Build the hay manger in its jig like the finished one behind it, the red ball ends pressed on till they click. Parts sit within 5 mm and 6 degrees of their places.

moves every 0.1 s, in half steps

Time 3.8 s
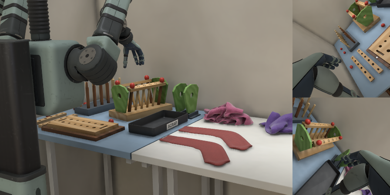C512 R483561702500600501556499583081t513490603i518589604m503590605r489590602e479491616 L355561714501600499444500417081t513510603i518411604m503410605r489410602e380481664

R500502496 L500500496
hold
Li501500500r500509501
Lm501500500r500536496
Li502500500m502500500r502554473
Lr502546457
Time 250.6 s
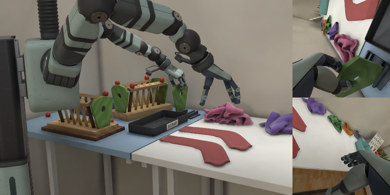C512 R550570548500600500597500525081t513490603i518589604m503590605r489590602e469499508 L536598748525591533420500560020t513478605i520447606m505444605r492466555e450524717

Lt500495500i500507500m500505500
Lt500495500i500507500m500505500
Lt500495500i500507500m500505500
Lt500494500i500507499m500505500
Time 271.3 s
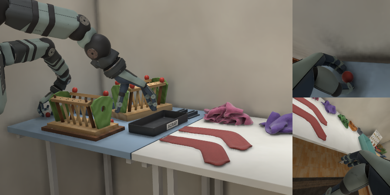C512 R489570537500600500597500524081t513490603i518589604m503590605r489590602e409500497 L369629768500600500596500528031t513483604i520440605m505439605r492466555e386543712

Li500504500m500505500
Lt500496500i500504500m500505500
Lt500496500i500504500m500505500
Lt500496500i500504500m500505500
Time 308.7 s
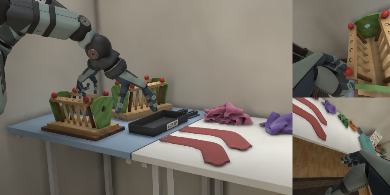C512 R490571536500600500597500524081t513490603i518589604m503590605r489590602e409500497 L438585675514597522599485505034t513484605i521437606m505438605r492467555e403494654

Li499500500
hold
hold
L496486498t500501500i500499500m500499500
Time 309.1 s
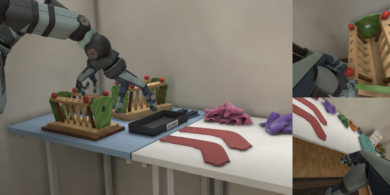C512 R489571536500600500597500524081t513490603i518589604m503590605r489590602e409500497 L437584674514596522599484505034t513484605i520437606m505437605r492467555e402493654

L493466493t500505500i500495500m500495500
L484444484498500501500t500508500i500492500m500492500
L477430477497500502500t500511500i500490500m500489500
L466424470493502505500t500512500i500489500m500489500
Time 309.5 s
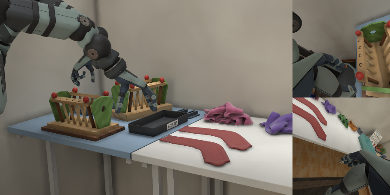C512 R489571536500600500597500524081t513490603i518589604m503590605r489590602e409499497 L434571670513597520599485505051t513492605i520429606m505428605r492467555e396487651

L458426466487500506500t500512500i500489500m500488500
L451432462484500509500t500510500i500490500m500490500
L445440461482500513500t500507500
L444446459482500513500
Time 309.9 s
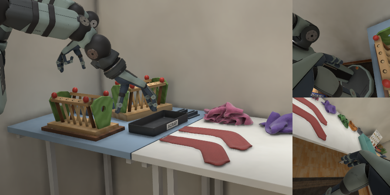C512 R489571536500600500597500524081t513490603i518589604m503590605r489590602e409499497 L423556661506599509600493506074t512504605i520417606m505417605r492467555e384479648

L447452459483500510500
L458468469487500509500
L472484481490500507500
L486496490
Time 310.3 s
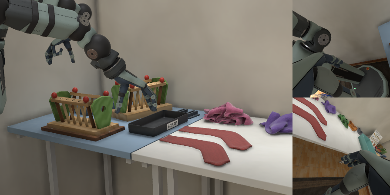C512 R489571536500600500597500524081t513490603i518589604m503590605r489590602e409500497 L415549654501600500600499506075t512505605i520417606m505417605r492467555e376476648

hold
hold
L497502502
hold
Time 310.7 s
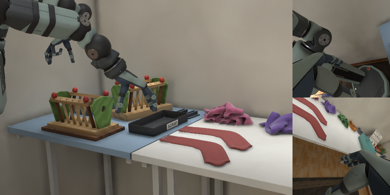C512 R490571536500600500597500524081t513490603i518589604m503590605r489590602e409499497 L415549654500600500600500506075t512505605i520417606m505417605r492467555e376476648

hold
hold
hold
hold
